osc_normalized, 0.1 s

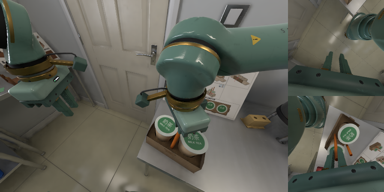R 340 -70 227, 6 -20 -98, 95 33 -1, 11. L 334 263 257, 1 0 -100, -98 -20 -1, 22. Base. Camera 186 13 488, 71 11 -69, 15 -99 0

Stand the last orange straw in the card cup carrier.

[-0.002, 0.000, -0.064, 0.000, 0.000, 0.000, 0.85, 0.000, 0.000, 0.000, 0.000, 0.000, 0.000, 0.60, 0.000, 0.000, 0.000]
